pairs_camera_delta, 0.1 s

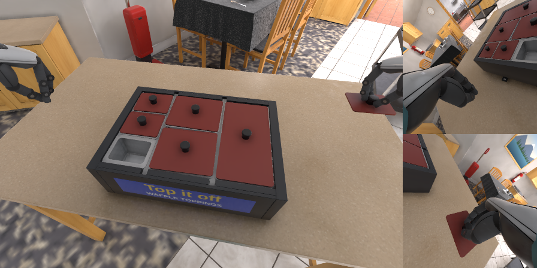R 423 -86 471, 1 64 77, -38 -71 59, 11, tips 16 34 123, 21 61 125, 4 59 125. L -350 -82 424, 0 64 77, -57 63 -53, 0, tips 10 -44 121, 22 -47 125, 4 -53 126. Base. Head 0 50. Camera 458, 0 -64 -77

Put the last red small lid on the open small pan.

R: position x=-53 y=+5 z=-11 rotation rx=-0.3 ry=-0.2 rz=+0.4 grip=-11 thumb thumb_x=+0 thumb_y=+11 thumb_z=-4 index index_x=-1 index_y=-9 index_z=-3 middle middle_x=+0 middle_y=-4 middle_z=-2 | L: position x=+0 y=+0 z=+0 thumb thumb_x=+1 thumb_y=+0 thumb_z=+0 index index_x=+0 index_y=+0 index_z=+0 middle middle_x=+0 middle_y=+2 middle_z=-1 | base forward=+0 left=+0 turn_left=+0.0 | head pan=+0.1 tilt=+0.0
